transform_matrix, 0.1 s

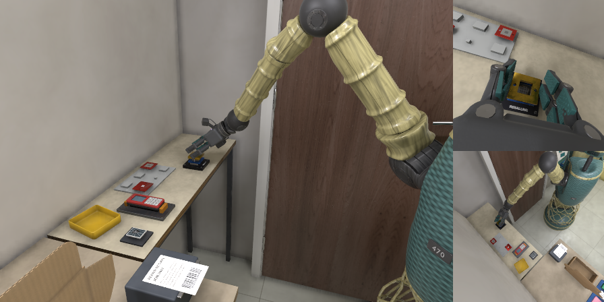R 666 -719 74, 66 -40 -63, -51 -86 1, 55. Base. Camera 825 397 548, -23 -89 -39, -97 25 1
matrix: 0.543 -0.515 0.663 0.666 -0.319 -0.857 -0.404 -0.719 0.777 0.008 -0.630 0.074; gripper: 0.055
base: 0.000 0.000 0.000

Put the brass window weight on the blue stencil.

matrix: 0.543 -0.514 0.664 0.666 -0.318 -0.857 -0.404 -0.719 0.777 0.008 -0.629 0.065; gripper: 0.049
